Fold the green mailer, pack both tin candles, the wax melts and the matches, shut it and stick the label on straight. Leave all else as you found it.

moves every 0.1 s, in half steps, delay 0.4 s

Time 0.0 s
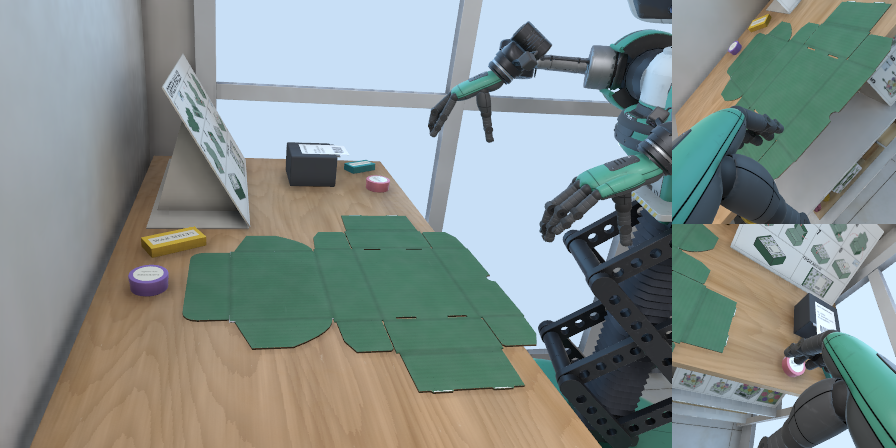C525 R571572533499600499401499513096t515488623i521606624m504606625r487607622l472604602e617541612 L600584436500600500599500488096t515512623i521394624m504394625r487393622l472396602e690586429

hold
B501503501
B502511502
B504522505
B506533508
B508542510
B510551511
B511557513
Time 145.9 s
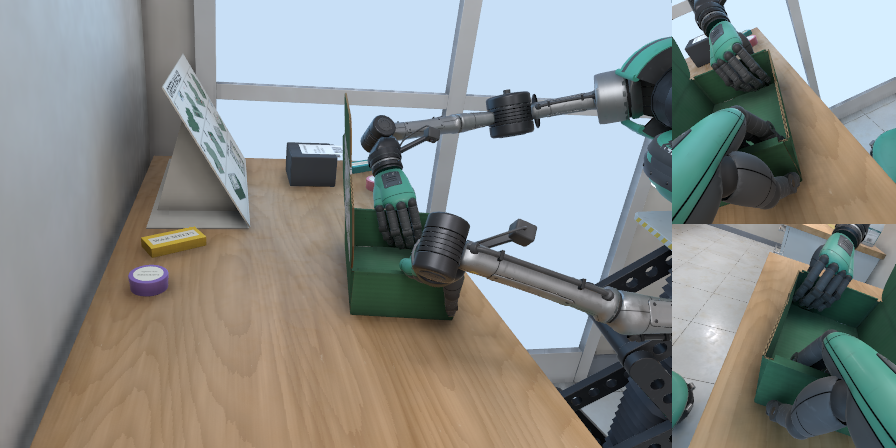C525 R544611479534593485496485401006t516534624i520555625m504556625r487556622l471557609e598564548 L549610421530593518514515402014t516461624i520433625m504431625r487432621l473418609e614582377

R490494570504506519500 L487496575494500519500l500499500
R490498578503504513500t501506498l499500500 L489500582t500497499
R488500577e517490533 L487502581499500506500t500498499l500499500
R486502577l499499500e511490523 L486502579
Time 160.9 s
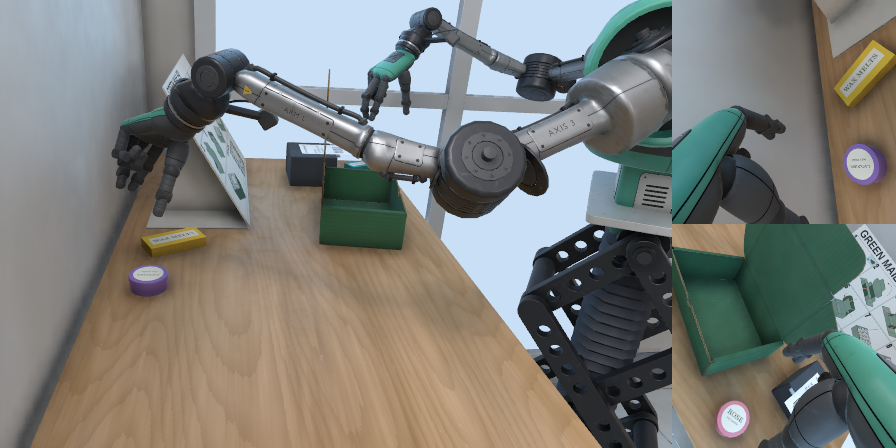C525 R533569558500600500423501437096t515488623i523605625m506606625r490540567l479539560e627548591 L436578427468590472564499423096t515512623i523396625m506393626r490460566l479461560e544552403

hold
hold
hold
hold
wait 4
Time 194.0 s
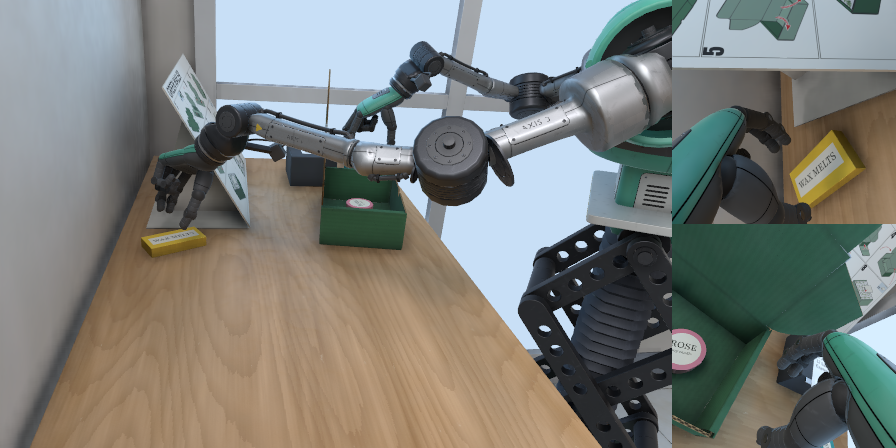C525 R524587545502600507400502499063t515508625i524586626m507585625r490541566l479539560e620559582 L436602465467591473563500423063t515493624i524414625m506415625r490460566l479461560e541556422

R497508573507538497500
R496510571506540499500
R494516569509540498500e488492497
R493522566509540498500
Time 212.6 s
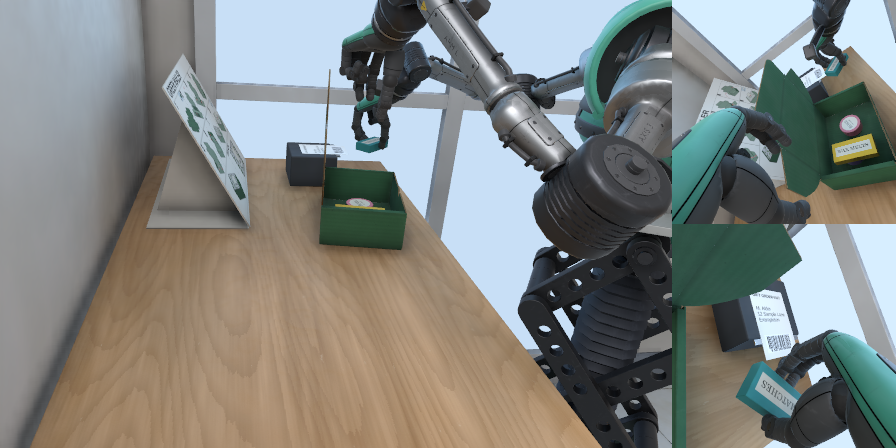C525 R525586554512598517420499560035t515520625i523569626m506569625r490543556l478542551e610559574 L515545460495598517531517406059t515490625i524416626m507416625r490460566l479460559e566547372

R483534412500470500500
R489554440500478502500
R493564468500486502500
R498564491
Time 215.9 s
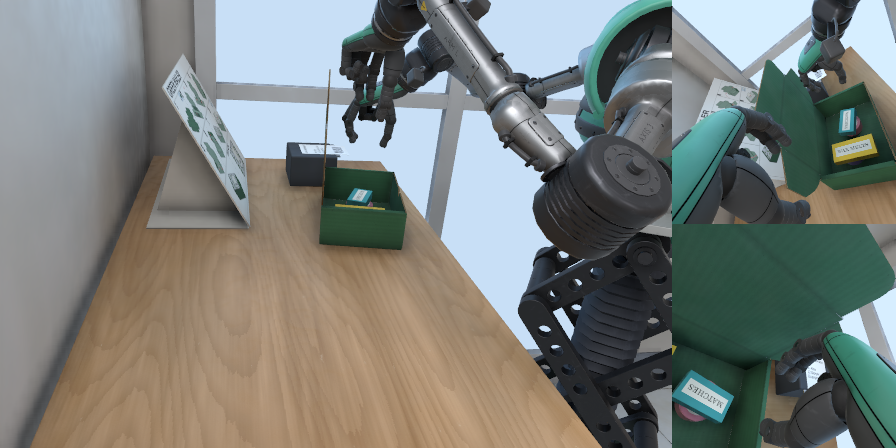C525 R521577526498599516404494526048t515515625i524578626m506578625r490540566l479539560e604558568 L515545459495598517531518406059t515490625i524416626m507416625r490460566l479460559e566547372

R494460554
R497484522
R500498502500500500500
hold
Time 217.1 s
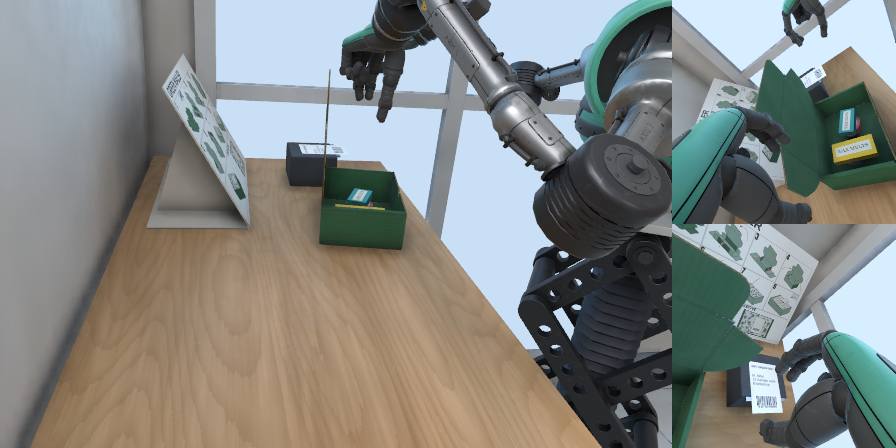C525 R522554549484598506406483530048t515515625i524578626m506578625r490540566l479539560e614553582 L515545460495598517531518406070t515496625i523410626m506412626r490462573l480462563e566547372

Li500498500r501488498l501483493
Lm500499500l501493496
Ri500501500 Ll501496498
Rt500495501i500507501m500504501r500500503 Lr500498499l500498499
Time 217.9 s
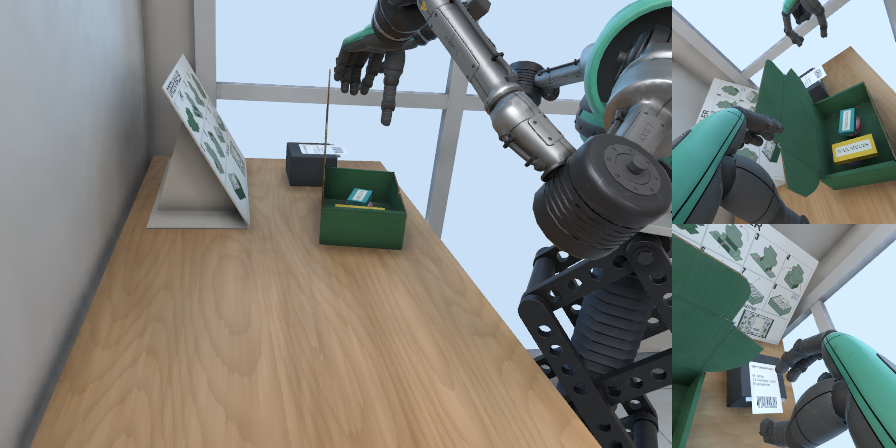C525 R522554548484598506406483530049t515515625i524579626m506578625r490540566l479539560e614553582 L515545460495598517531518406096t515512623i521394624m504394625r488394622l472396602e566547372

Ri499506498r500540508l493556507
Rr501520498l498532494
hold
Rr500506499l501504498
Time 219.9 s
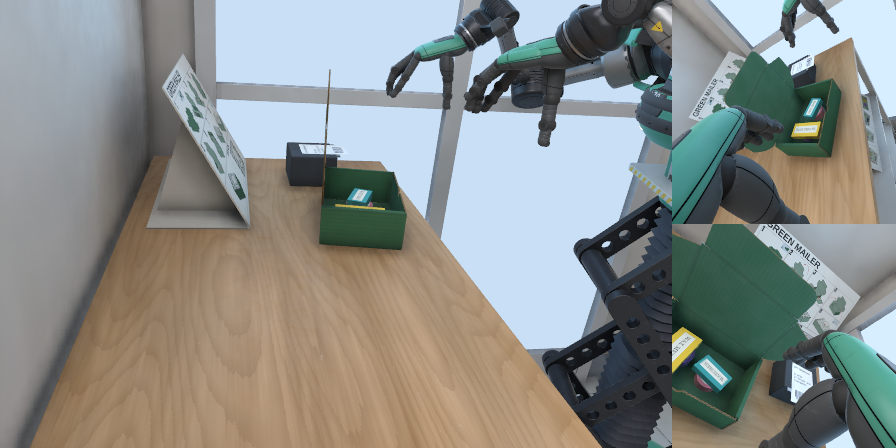C525 R545554531482598501402482500096t515488623i521601626m504606626r487607622l472605602e622553591 L565545445490598514558518420096t515512623i521394624m504394625r488393621l472397603e640547376

hold
hold
hold
hold
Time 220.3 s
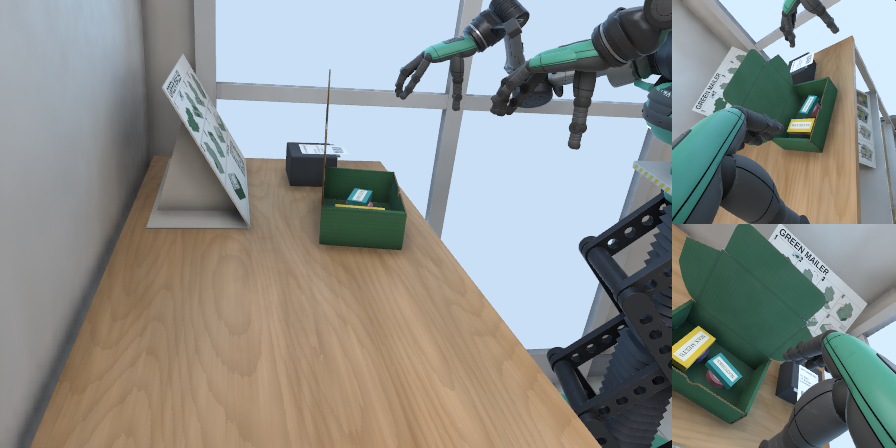C525 R549554529482598499402482494096t515488623i521601626m504606626r487607622l472605602e623553593 L575545444489598514562518424096t515512623i521394624m504394625r488393621l472397603e654547380

hold
hold
hold
hold
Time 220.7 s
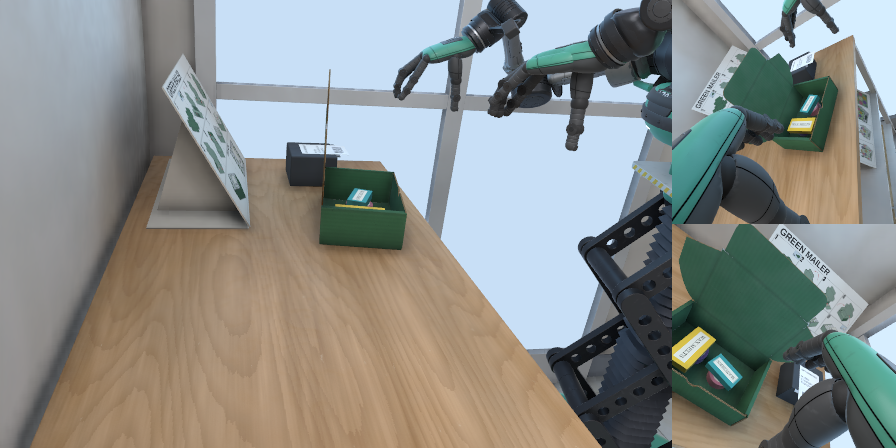C525 R549554528483598500402483494096t515488623i521601626m504606626r487607622l472605602e622553592 L574546443489598514562518424096t515512623i521394624m504394625r488393621l472397603e653547379

hold
hold
R500508500e499516494 L500508500e498512501
R498524500e499540487 L498522500e493532504
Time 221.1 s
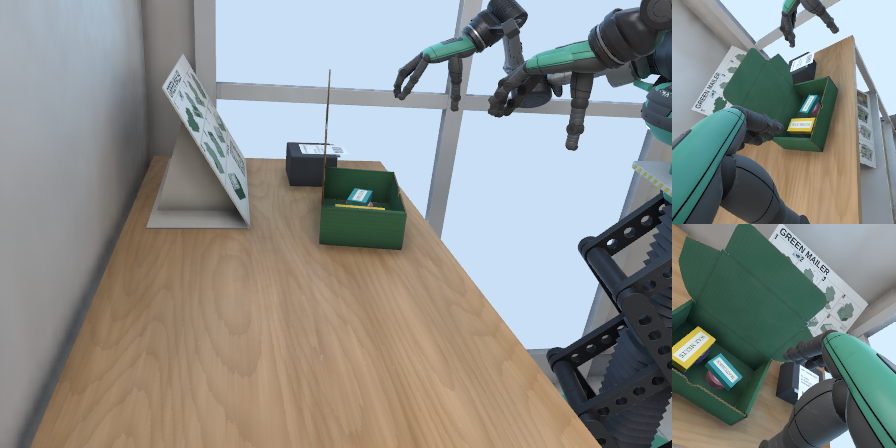C525 R549554528483598500402483494096t515488623i521601626m504606626r487607622l472605602e623553593 L574546443489598514562518424096t515512623i521394624m504394625r488393621l472397603e653547380

R498542500e495562485 L498540500e490552506
R498550500e493572486 L498550500e490562506
R498560500500500498500e495578487 L498560500500500498500e492570506
R500556500e494572488 L500556500e492568508
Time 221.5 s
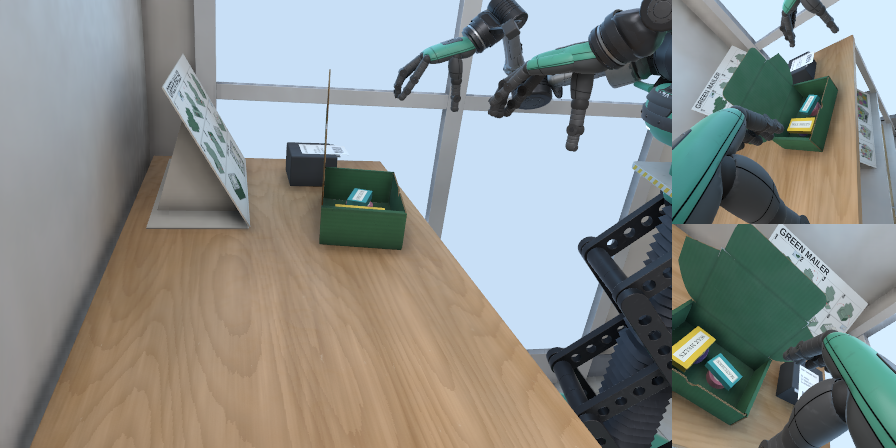C525 R549555529482598500402482494096t515488623i521601626m504606626r487607622l472605602e623554592 L574546443489598514562518424096t515512623i521394624m504394625r488393621l472397603e653547380

R500548498e492564490 L500548500e490560506
R500542498e492560492 L502542500e491554504
R500542500e492560492 L500540500e491552504
R500540500e491558494 L500540500e491552504
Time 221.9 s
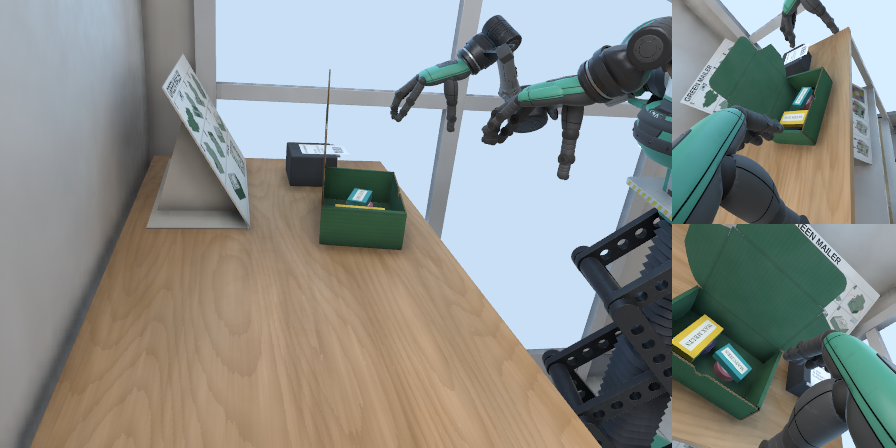C525 R548567529484599500401484494096t515488623i521601626m504606626r487607622l472605602e622568589 L574558443490598514562517424096t515512623i521394624m504394625r488393621l472397603e652560381

R500540500e489558493 L500542500e489554504
R500538500e488560491 L502540500e489556504
R502538500e488562489 L502540500e487556505
R502534499e487560487 L502536500e487554503
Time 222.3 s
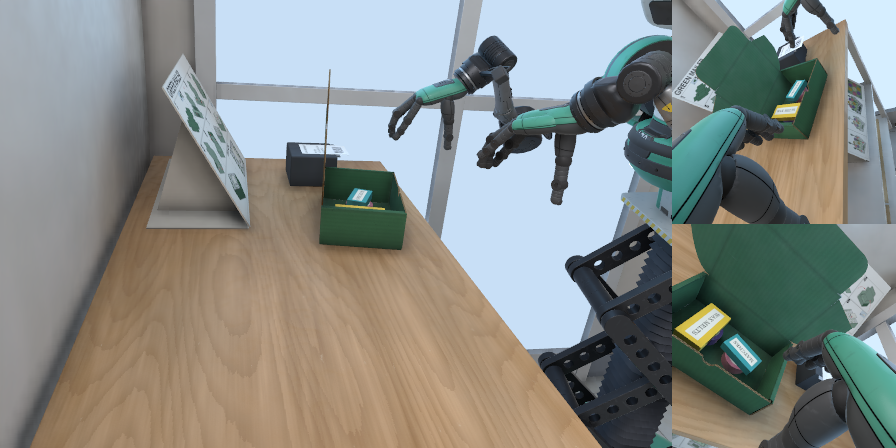C525 R548576529484599500402484494096t515488623i521601626m504606626r487607622l472605602e620581588 L574567443490598514562517424096t515512623i521394624m504394625r488393621l472397603e650572382

R502524499500500502500e481556485 L502526500500500502500e483548502
Re485538484 L502510499e485530501
R502500500 L502500499e492512500
Le498498500
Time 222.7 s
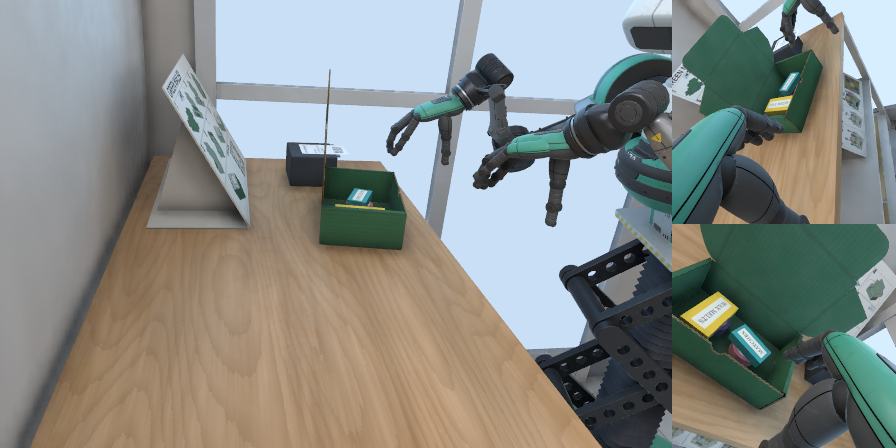C525 R549585529484599500402484495096t515488623i521601626m504606626r487607622l472605602e618593586 L574576443490598514562517424096t515512623i521394624m504394625r488393621l472397603e648583383

hold
hold
R498502500
hold
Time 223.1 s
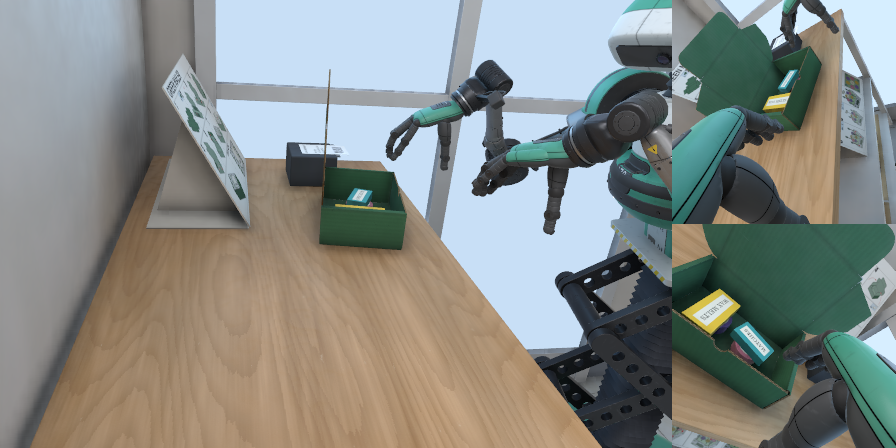C525 R549586529483598499402483495096t515488623i521602626m504606626r487607622l472605602e615601583 L574577443489598514562518424096t515512623i521394624m504394625r488393621l472397603e646590383

hold
hold
hold
hold
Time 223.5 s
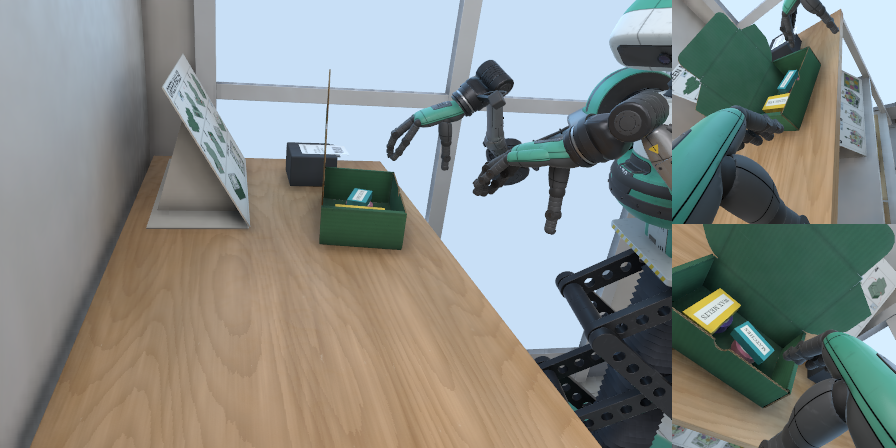C525 R549586529483598500402483495096t515488623i521602625m504606626r487607622l472605602e615601583 L574577443489598514562518424096t515512623i521394624m504394625r488393621l472397603e646590383

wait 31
R492492508487504501500t500511502i500496500m500494500r500494500l500496502 L471482526503490507500t500490501i500505501m500506500r500506500l500505503
R482484516475506502500t500517502i500491500m500489500r500489500l500492504 L440464554506482512500t500484501i500511501m500511500r500512500l500509505
R472480524469510503500t500516501i500491500m500489500r500488500l500492504 L425456567509476516500t500484501i500512501m500512500r500512500l500510505e455420483
R467480529469510503500t500512500m500489500r500488500 L425456565509476516500t500487500i500512500m500512500r500512500l500510504e439454504
R463476535470510503500t500510500i501493499m500489500r500488500l501495503 L425456565510476519500t500487500i500511500m500512500r500512500l500510502e414500533
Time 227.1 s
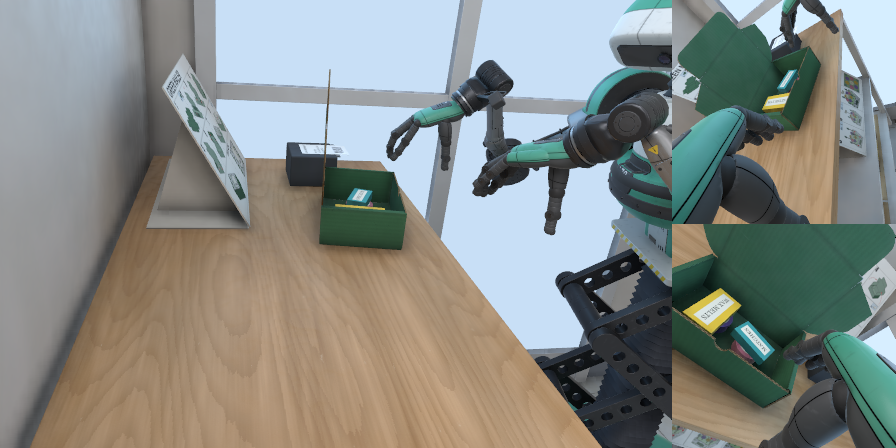C525 R549587529483598499402483495096t515488623i521602625m504606626r487607622l472605602e615601583 L574577443489598514562518424096t515512623i521395624m504394625r488393621l472397603e646590383

R458474540469510503500t500513500i500490500m500489500r500488500l501491503 L423454566510476519500t500486500i500511500m500512500r500512500l500512501e400518553
R452472546469510503500t500514500i500490500m500488500r500488500l501490503 L422456570510476519500t500488500i500511500m500512500r500512500l500509500e399518563
R447468551469510503500i500489500m500488500r500488500l500490501 L424452573510476519500t500497500i500511500m500512500r500512500
R447468553469510501500t500502500i500489500m500489500r500495500l499493499 L426454571510476519500t500498500i500505500m500507500r500505500l500505499
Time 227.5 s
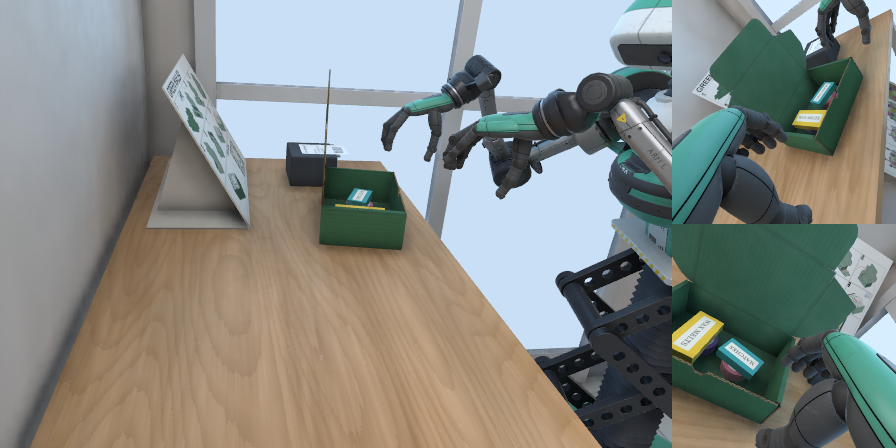C525 R543582533480596479402481505070t515506624i521592626m504592626r488592622l472596607e617603583 L559569456477596516572528436068t515493624i521410626m504409625r488409621l472410609e637577381

R445468553467510501500t500501500i500495500m500494500r500495500 L425452569510476519500t500498500i500506500m500505500r500505500l500502499
R441470550467510501500t500498500m500499500r500497500l499494499 L423454568510476519500m500503500r500503500l500503500
R437470549469510501500t500505499i500498499m500499499 L422454570508474518500t500499500i500502500m500501500
R436472547469510501500t500501500i500497500m500499500l500499500 L424456571508474518500t500495499i500504499m500503499
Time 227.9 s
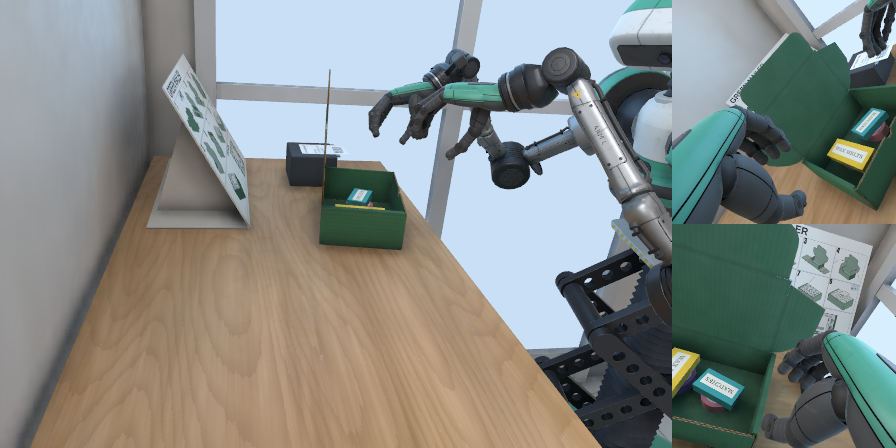C525 R533576542477589460403482516042t515521625i521578626m504577626r488577622l473582611e617603583 L543560469463591517577540450042t515481624i521424626m504424625r488424622l472421610e617580393

R435474542467510501500t500502500i500497500m500498500l500499500 L424454571510476519500t500499500i500501500m500501500l500501500
R436478537467510501500t500505499i500496500m500497500 L424454571510476519500
R436480528469510501500t500499500i501500500m500499500 L424454571510476519500
R435484524469510499500t500499500i500501500 L424456571510474519500i500499500
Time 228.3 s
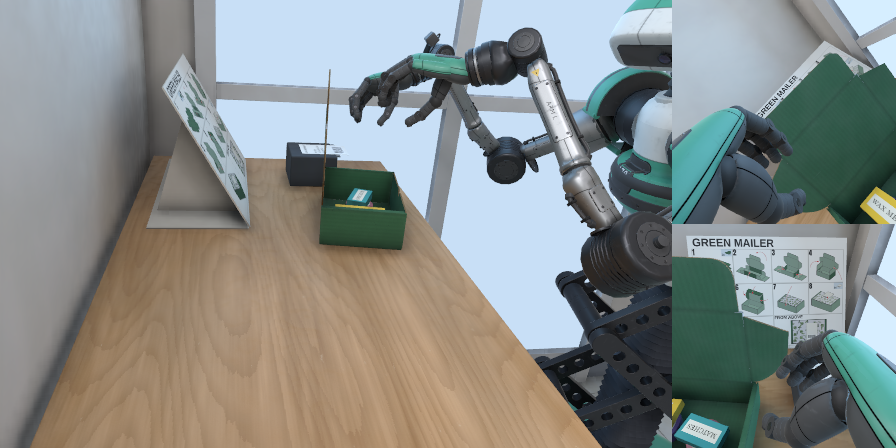C525 R522571550475579445404486524039t515520624i521574626m504574625r488573622l472576609e614599582 L529552481452586515579550464037t515479624i521428626m504427625r488427622l472425609e602578408

R438486519469508499500m500501500 L427458567509476516500
R458490511480506499500 L452470546506484512500
R483496502 L481486520
L500496502501498504500
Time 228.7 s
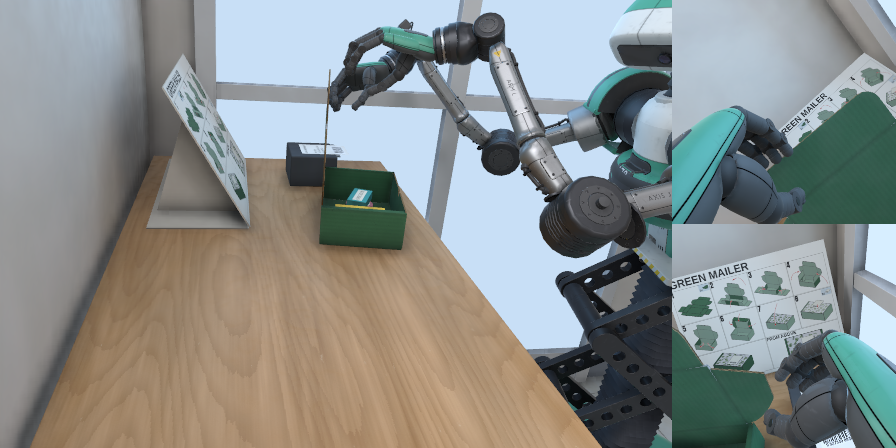C525 R507565558470563428406494533032t515524624i521571625m504571625r488573622l472575609e609594580 L511542496439578510576562483035t515478624i521429626m504428625r488427622l472426609e592573426

hold
hold
L498512500t500498500i500503500m500502500r500502500l500501500
L498526500t500495500i500505500m500505500r500505500l500504500
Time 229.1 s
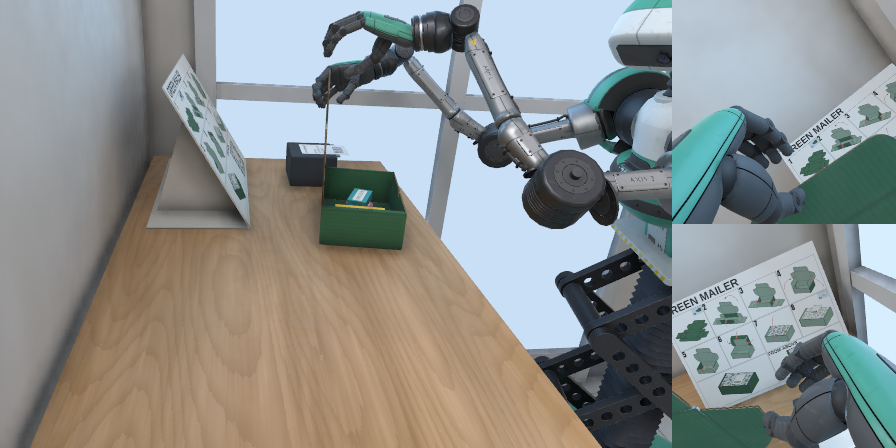C525 R500563560469554422407499536035t515522624i521572626m504572625r488573622l472575609e605589578 L502537504433574506574567492035t515478624i521428626m504428625r488427622l472426609e588568439

L499532498i500505500m500505500
L500530498t500496500i500506500m500505500r500505500l500505500e505514487
L500530498t500496500i500506500m500505500r500505500l500505500
L500528498t500496500i500506500m500505500r500505500l500505500
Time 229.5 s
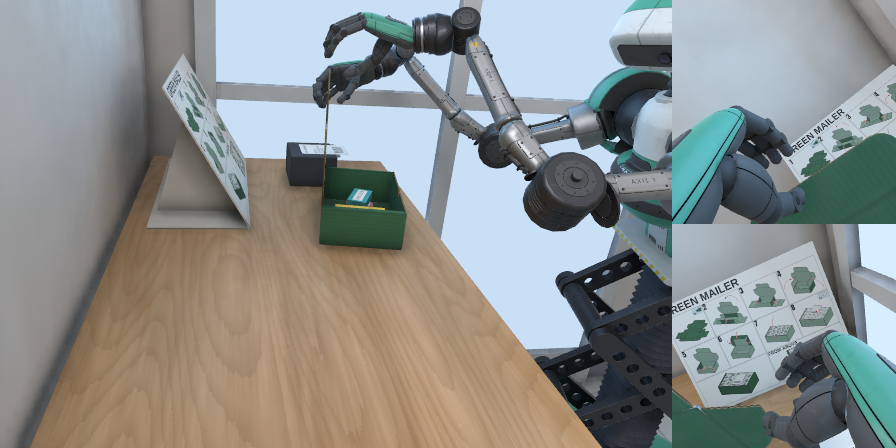C525 R500563560468554422407498537035t515522624i521572626m504572625r488573622l472575609e606589578 L502538504432573507573568492034t515478624i521428626m504429625r488428622l472426609e588569439

L500520498502500500500t500496500i500506500m500505500r500505500l500506500
Lt500496500i500502500m500501500r500505500l500506500
L498512500t500496500i500502499m500501499r500505500l500506500
Lt500496500r500501500l500506500
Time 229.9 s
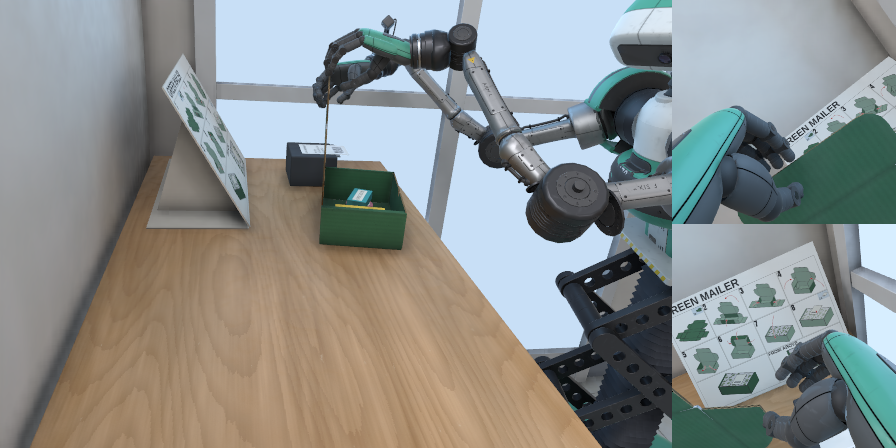C525 R500563560468555422407498537035t515522624i521572626m504572625r488573622l472575609e606589578 L502545503432573507573568492021t515472624i521436626m504436625r488435622l472432609e589572437

R498500500 L498512500t500496500r500500499l500506500
L500512500500500502500t500496500m500501500l501506500
L513516499501498513500t500496500m500501500l501505500
L527520498503498523500t499496500
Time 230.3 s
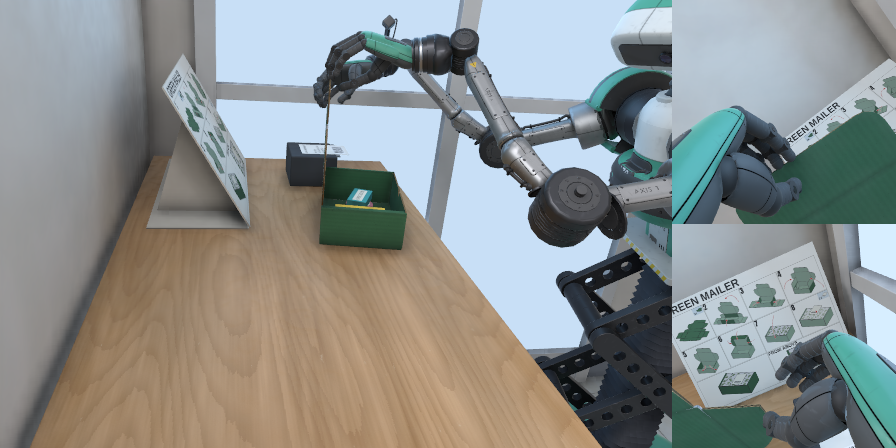C525 R500563560468555422407498537035t515522624i521572626m504572625r488573622l472575609e606589578 L503545503431572507572569493017t515467624i521435626m504435626r487439622l472440610e590574436

L535526498503500530500t499496500r500501500
L533532497503500531500t500496500r500501500
L529538499503500531500t500498500r500501500l500497500
L523544497505498530500t501497498i499506498m500504498l500492500e529548474
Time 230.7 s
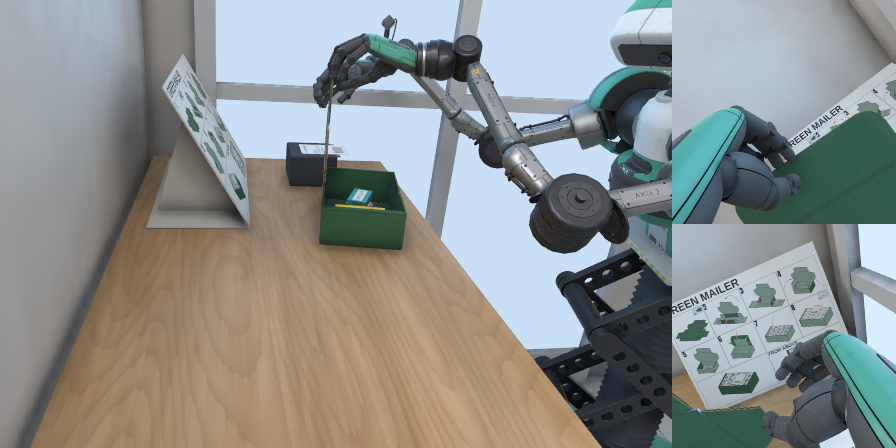C525 R500563560468554422407498537035t515522624i521572626m504572625r488573622l472575609e606589578 L504546503426567507567574493013t516463624i521434626m504434626r487437622l473447610e590576435

L519550498504498528500t501495497i499508498
L513556497504498526500t501495498i499509498m500507498
L507562496505498524500t500495498i500510497r501505498
L501568496503500521500t500496499i500512497m501509498
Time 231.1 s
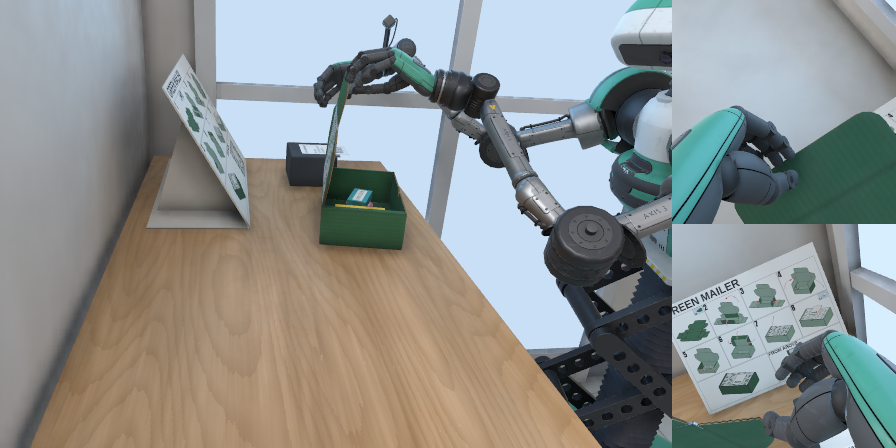C525 R500563560468554422407498537035t515522624i521572626m504572625r488573622l472575609e606589578 L512548503412547509547588495011t515459624i521433626m504431627r487433623l473446610e595586429

L499558496503500523500t500496498
L499550496504498526500t500496498
L497546497504498528500i499506498m500503499
L492544498504500526500
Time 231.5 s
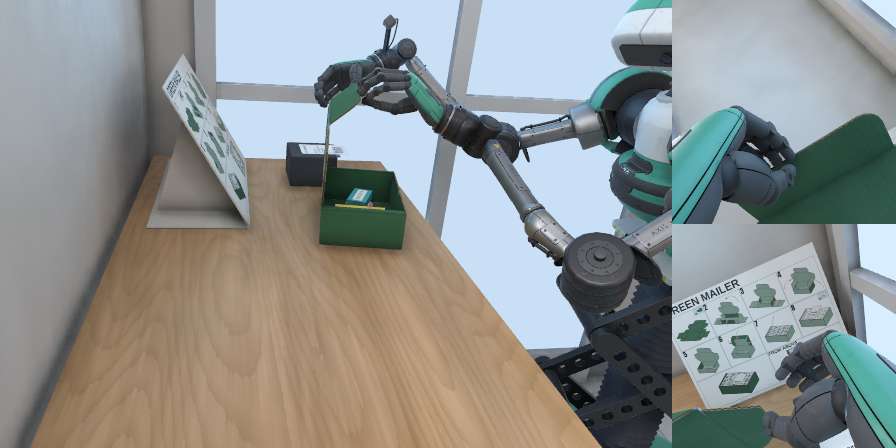C525 R501563560468554422407498537035t515522624i521572626m504572625r488573622l472575609e606589578 L516554504405530510530595497005t516453622i521434626m504432626r487433623l473440610e601595425

L486544499501500521500
L482540500501500515500t500505502i500501500m499500500r500499500
L486524499t500507503i500500501
L494510499501500502500
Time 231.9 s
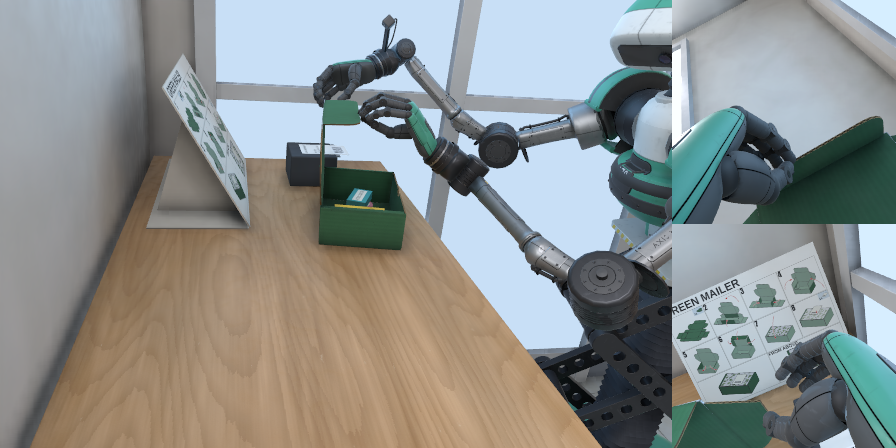C525 R500563560468554422407498537035t515522624i521572626m504572625r488573622l472575609e605589578 L516564503401509510509600499000t516450620i521439625m505437625r488437621l473439610e606602425

Lt500501501i500502500m500502500
Li500502499
Lt500498499
hold
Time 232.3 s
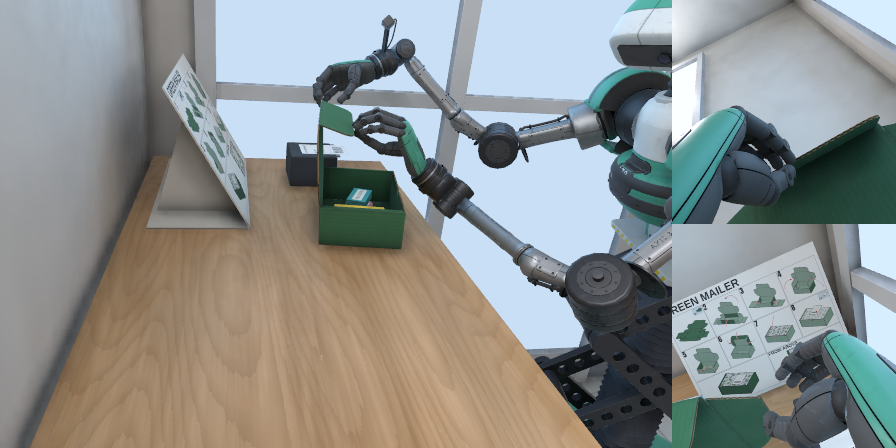C525 R500563559468555422407498537035t515522624i521572626m504572625r488573622l472575609e605589578 L514570503401500510500600499001t515453622i521439625m504435625r488436621l473439610e607603426

hold
hold
hold
hold
hold
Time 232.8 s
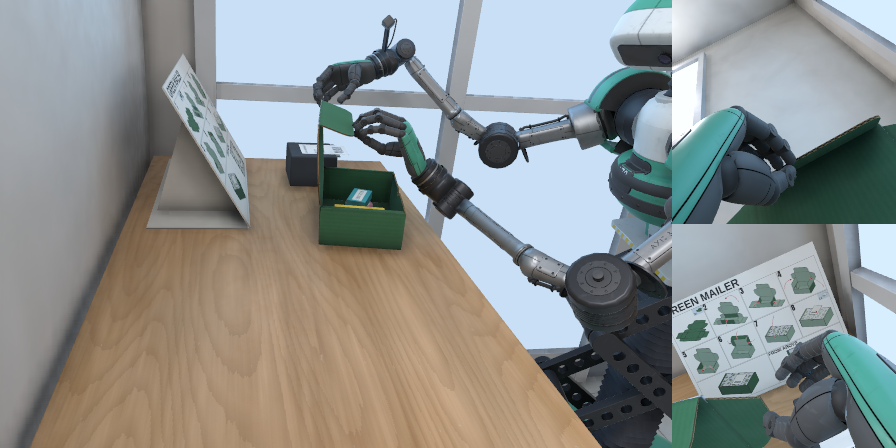C525 R500563560468555422407498537035t515522624i521572626m504572625r488573622l472575609e606589578 L514570503401500510500600500001t516454622i521439625m504435625r488436621l473439610e607603426

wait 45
L517496496t500502501i500500499m500501500r500499500l500499500e503498488
L538490488500500498500t500511502i500496500m500497500r500496500l499494500e512500476
L547484476505502495500t499521503i500490501m500494500r500493501l500489500e521502464
L542480460511504490500t499522501i500489501m500494499r500493500
L526480451516506483500m500496499l500492499
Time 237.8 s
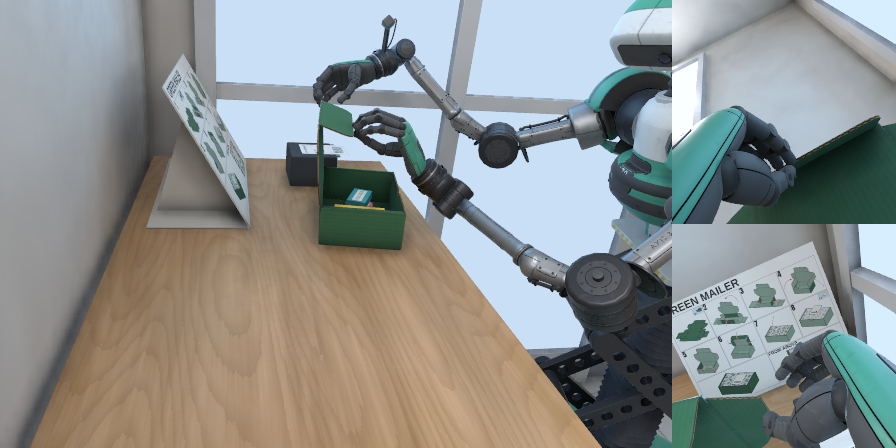C525 R500563560468555422407498537035t515522624i521572626m504572625r488573622l472575609e606589578 L514570503401500510500600500001t516454622i521439625m504436625r488436621l473439610e607603426

L507478444522508476500t500507500
L495480443527510473500m500499500l500497500
L490482444527510471500
L487482448525510471500e509478461
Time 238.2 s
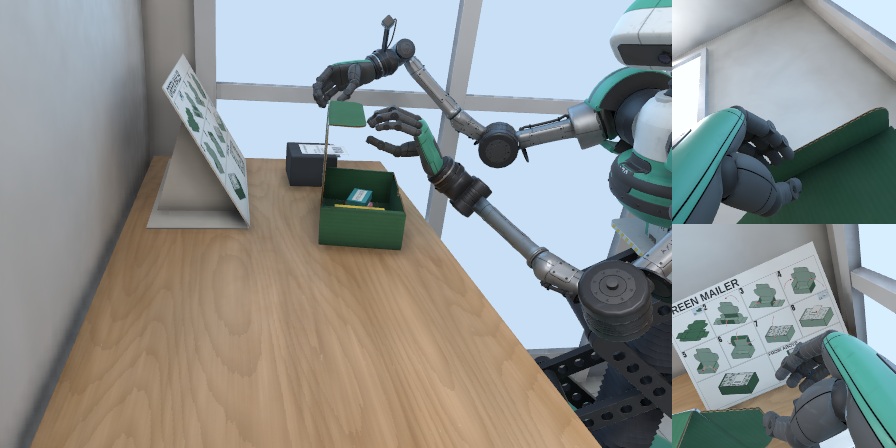C525 R500563560468554422407498537035t515522624i521572626m504572625r488573622l472575609e606589578 L521568500401502511503600502021t515468624i521433625m504431626r488431622l472432610e611603420

L485482449524508469500e505472462
L483484451524508469500e504472464
L480488452524510469500e503472468
L478490454524510469500e503470468
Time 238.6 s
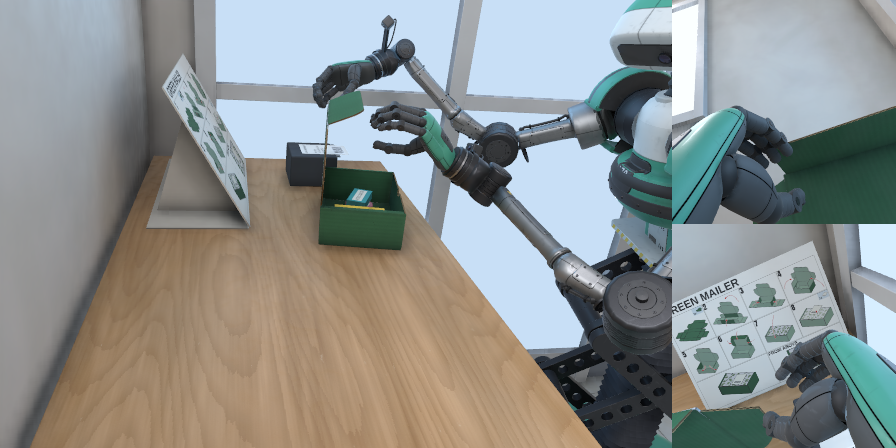C525 R500563560468554422407498537035t515522624i521572626m504572625r488573622l472575609e606589578 L522565488404518520522596519036t515479625i521428625m504428625r488428621l472425609e615602412

L475490455524510469500e502466472
L475492459524510469500e500464473
L474496461522510468500
L474498463522510468500
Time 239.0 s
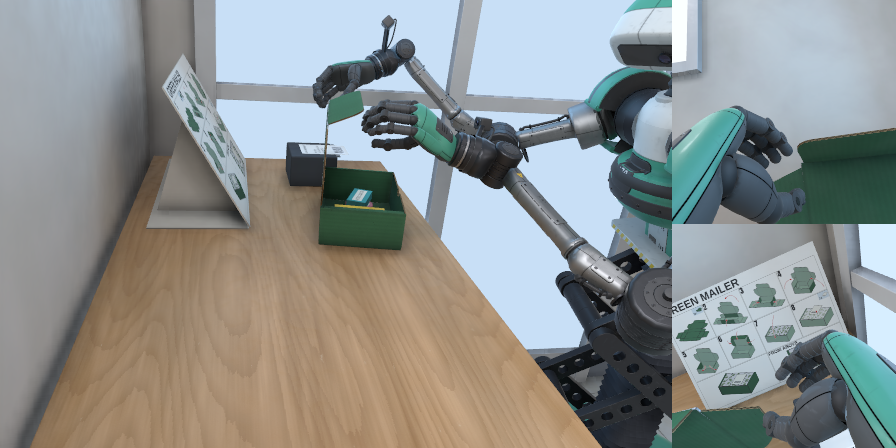C525 R500563560468554422407498537035t515522624i521572626m504572625r488573622l472575609e606589578 L519562478411534530544584533036t515479625i521428625m504428625r488428621l472425609e616596404

L471496465522510466500
L473502467522512466500
L472502469522512468500
L472506471522512468500
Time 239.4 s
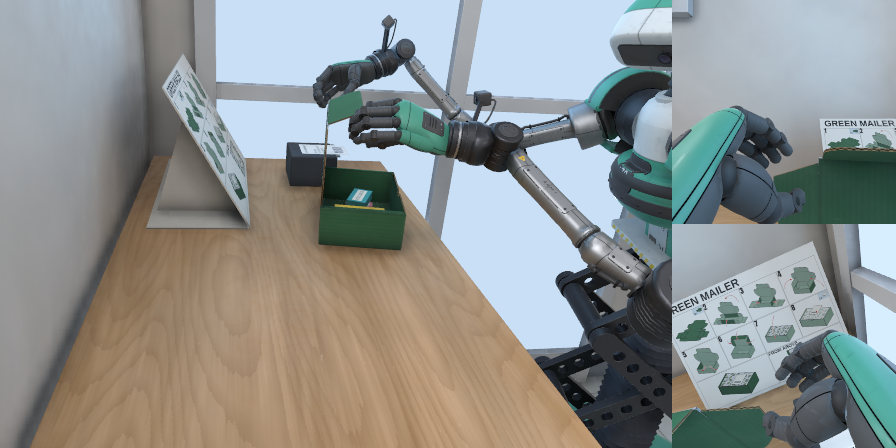C525 R500563560468555422407498537035t515522624i521572626m504572625r488573622l472575609e606589578 L514561470423547543563566542036t515479625i521428625m504428625r488428621l472425609e616590399

L471506473522512468500
L473508475522512468500
L472510477522512468500
L472514479522514468500
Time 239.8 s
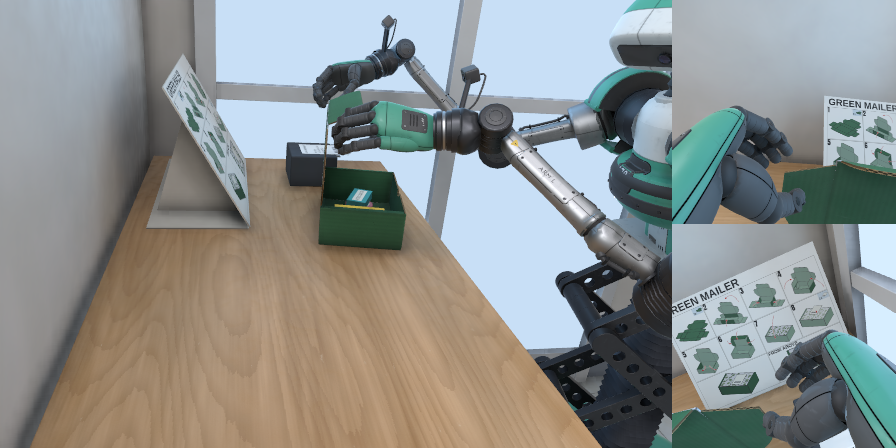C525 R500563560468555422407498537035t515522624i521572626m504572625r488573622l472575609e605589578 L509561464436554555577546545036t515479625i521428625m504428625r488428621l472425609e615583396

L473514482521512470500
L484508488513508480500
hold
hold
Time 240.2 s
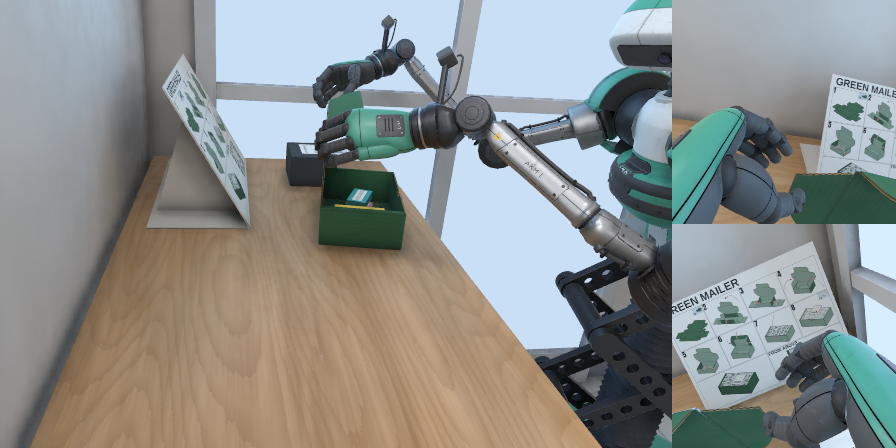C525 R500563559468555422407498537035t515522624i521572626m504572625r488573622l472575609e606589578 L503563459456557570589517543036t515479625i521428625m504428625r488428621l472425609e612579397

hold
L500500500
hold
R500504492t500505500i500495500m500495500r500495500l501495500 L501504506t500494500i500504500m500504500r500504500l500504500
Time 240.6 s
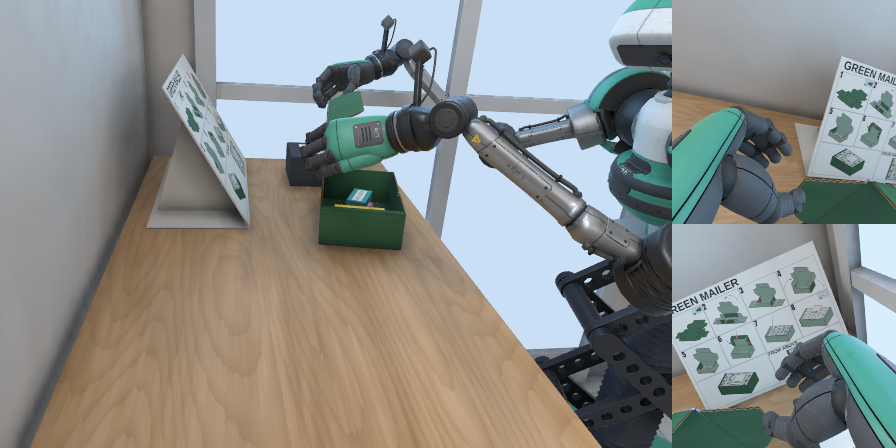C525 R500563559468555422407498537035t515522624i521572626m504572625r488573622l472575609e606589578 L500565456469555578593500538036t515479625i521428625m504428625r488428621l472425609e609578399

R501514478e509512504 L502510519
R502522466500502502500i500494500m500495500r500495500l500495500e513520505 L504518528501500502500t500494500i500504500m500504500r500504500l500505500
R502524464t500504500i500494500m500495500r500495500l500495500 L503520531t500495500i500504500m500504500r500504500l500505500
R503524462t500504500i500494500m500495500r500495500l500495500 L505522532500500502500t500495500i500504500m500504500r500504500l500505500
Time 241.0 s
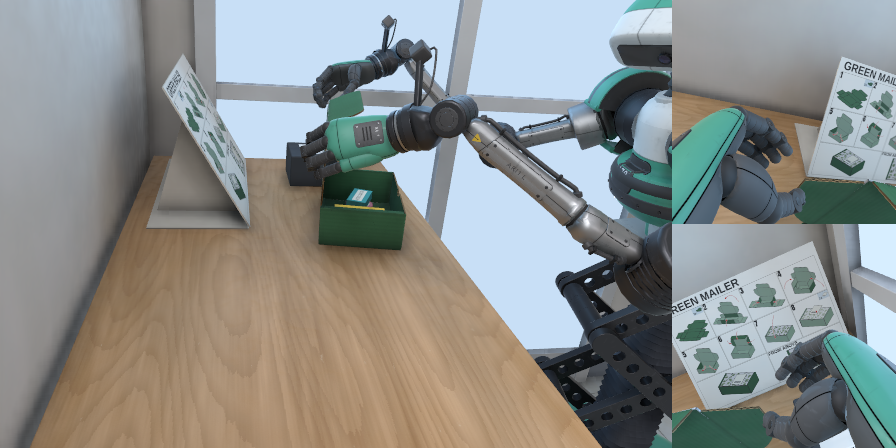C525 R500563559468555422407498537035t515522624i521572626m504572625r488573622l472575609e606589578 L500565456468555577592500538036t515479625i521428625m504428625r488428621l472425609e609578399

R501524459i500494500m500495500r500495500l500495500e510516502 L503520530500500502500t500495500i500505500m500504500r500504500l500506500
R501520467t500504500i500494500m500495500r500494500l500495500e510510511 L503514523t500495500i500505500m500504500r500504500l500506500
R503510486500502500500t500504500i500494500m500495500r500495500l500495500 L503506513t500495500i500505500m500504500r500504500l500506500
R505502497t500504500i500494500m500495500r500494500l500495500 L503500505500498502500t500495500i500505500m500504500r500504500l500506500
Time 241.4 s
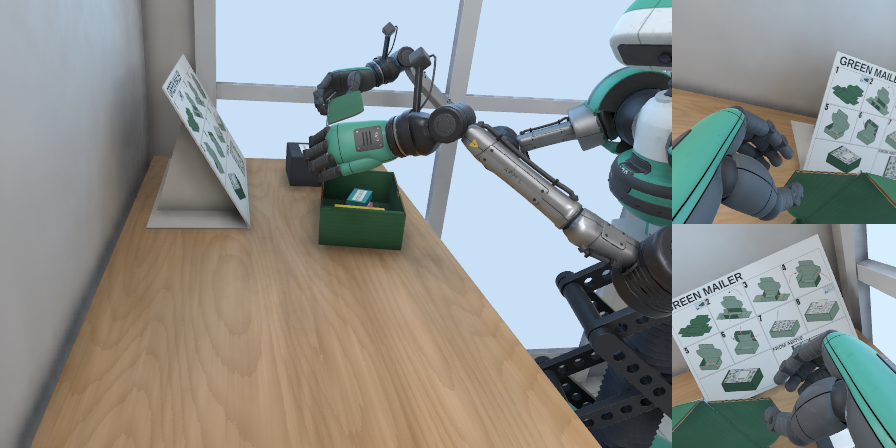C525 R500567554467554423407498538023t515527624i521565626m504566625r488567622l472569609e607592578 L500568461468554578592501538024t515472625i521433625m504432625r488432621l472431609e609580400

R504500501500502500500t500504500i500494500m500494500r500500499l500495500 L504500499t500495500i500505500m500505500r500504500l500506500
Rt500504500i500494500m500494500r500502500l500495500 L504500499500498500500t500495500i500505500m500505500r500504500l501506500
R502498499498502500500t500504500m500494499l500495500 L504498499500498500500t500495500i500505500m500502500r500504500l501505500
R509498498498508500500t500501500m500499499r500501500l500494500 L508500502500492500500t500495500i500505500m500499500r500504500
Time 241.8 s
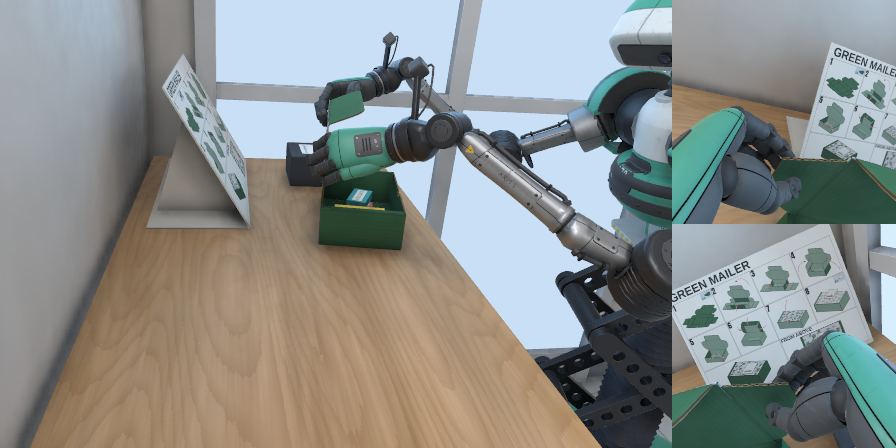C525 R500571548467554423408497538012t515532624i521558626m504560626r488560622l472562609e609595578 L501571466467554578592502538013t515466625i521439625m504437625r488438621l472438610e609582401

R517500496500516500500t501507497i500496498m501498498r500499500l500493500 L518500504500484500500t500497499i500502500m500501500r500505500
R524500493500520500500t502514495i499493497m501496498r500498499 L525500506500480500500t501492497i500504498m500504499r500502500
R527500490500522500500t502517494i499492496m501494497r500498499 L527500508502478500500t502485494i499507496m500505498e508504492
R525500487500524500500t502515495r500498499 L526500512502476499500t502481492i499508496m501505498r500503499
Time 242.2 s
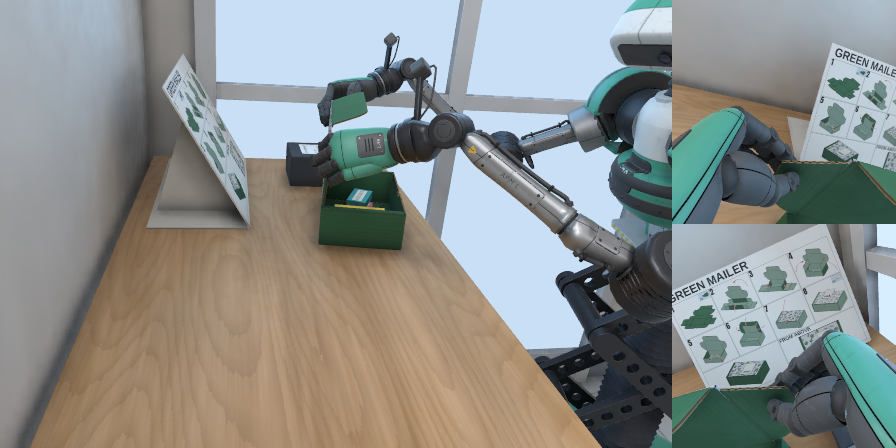C525 R500571548466554423408497539003t515535625i521552626m504554626r487560622l472557609e610595578 L501572465466554577592502539003t515461625i521444626m504441625r488442621l472445610e609582401

R524500483500524500500t503514495i500491496m500493497 L525500514502476499500t502483493r500504498
R523500481500522500500e512516491 L524500520502476500500i500509497m501505498
R522500476498522500500e512510503 L524500522502478500500
R520502474498522500500e508506502 L523500526502478500500i499510496m500505498r501503499
